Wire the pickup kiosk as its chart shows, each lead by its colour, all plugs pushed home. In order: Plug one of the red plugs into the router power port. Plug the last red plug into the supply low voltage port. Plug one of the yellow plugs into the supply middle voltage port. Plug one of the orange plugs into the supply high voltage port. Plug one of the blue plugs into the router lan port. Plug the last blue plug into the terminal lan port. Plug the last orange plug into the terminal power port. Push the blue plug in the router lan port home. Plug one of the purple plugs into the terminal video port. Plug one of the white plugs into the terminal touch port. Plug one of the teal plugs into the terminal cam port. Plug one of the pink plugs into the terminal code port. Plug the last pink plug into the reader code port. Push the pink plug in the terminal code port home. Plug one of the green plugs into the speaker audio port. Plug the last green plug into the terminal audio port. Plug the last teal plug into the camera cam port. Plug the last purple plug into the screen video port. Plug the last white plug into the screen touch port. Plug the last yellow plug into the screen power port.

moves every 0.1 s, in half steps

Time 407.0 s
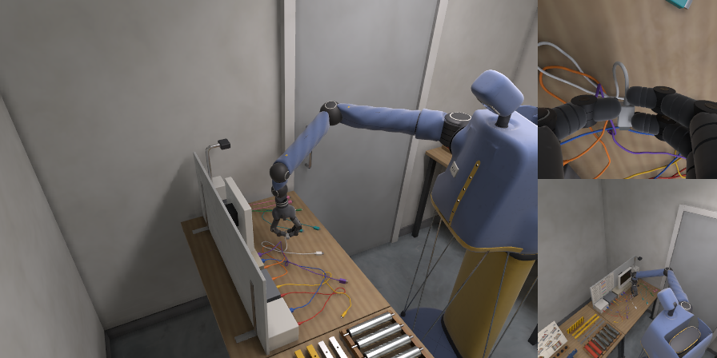C534 R515828607514599491599486497007t500482659i515508660m485515660e575703687

R464498494499564501500
R462498495501564501500
R461500492501564501500
R460502490500564503500
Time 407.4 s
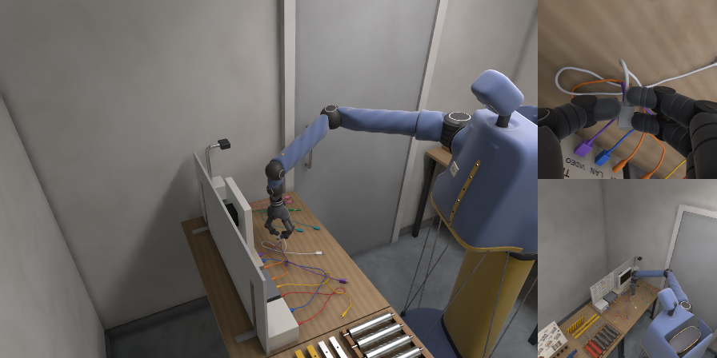C534 R506829606508599486587486452007t500482659i515508660m485515660e576708688

R460506490499562501500
R458508489499562501500
R454514485500560503500
R451520485500558503500e489532471
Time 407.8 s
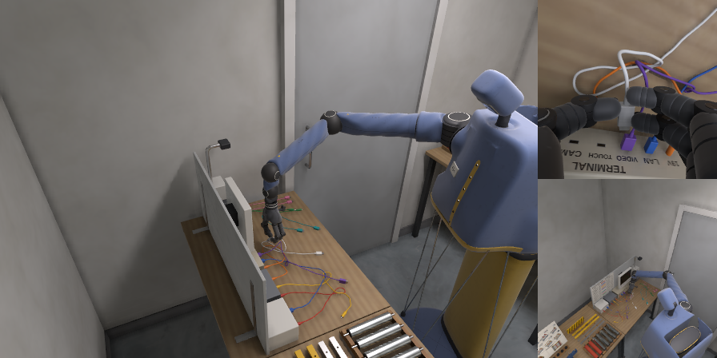C534 R497831604502599484561486422007t500482659i515508660m485515660e575715686

R444528481500544503500e483528454
R441538476501524501500
R451536477501510501500
R467524483500502503500t500518489i500486492
